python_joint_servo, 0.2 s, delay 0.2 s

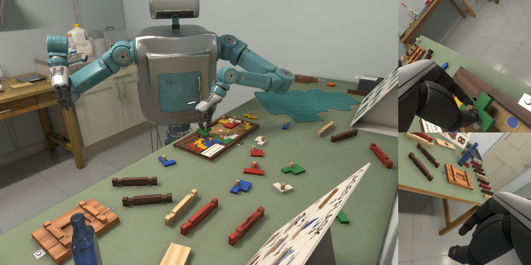R joints 7 58 49 133 73 -106 17, 380 -441 975, 0 0 -100, 100 0 0, 12, tips 15 28 125, 15 65 126, 7 43 74. L joints 68 44 -68 135 59 -69 18, 388 62 837, 0 0 -100, -41 91 0, 2, tips 15 -33 124, 16 -56 126, 6 -44 69. Torso joints 202. Base. Camera 1410 -153 1310, -89 17 -43, 20 98 -3
right.servo_j([0.128, 1.004, 0.850, 2.314, 1.277, -1.853, 0.289])
right.gripper.move(0.012)
right.move_thumb(0.015, 0.028, 0.125)
right.move_index(0.015, 0.065, 0.126)
right.move_middle(0.007, 0.043, 0.074)
left.servo_j([1.182, 0.768, -1.178, 2.351, 1.024, -1.204, 0.311])
left.gripper.move(0.002)
left.move_thumb(0.015, -0.033, 0.124)
left.move_index(0.016, -0.056, 0.126)
left.move_middle(0.006, -0.044, 0.069)
torso.move(0.202)
base.move(0.000, 0.000, 0.000)

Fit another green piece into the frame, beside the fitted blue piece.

right.move_thumb(0.015, 0.028, 0.124)
right.move_index(0.015, 0.066, 0.126)
right.move_middle(0.006, 0.043, 0.074)
left.servo_j([1.163, 0.772, -1.188, 2.345, 1.000, -1.188, 0.304])
left.gripper.move(0.000)
left.move_thumb(0.016, -0.036, 0.124)
left.move_index(0.016, -0.053, 0.125)
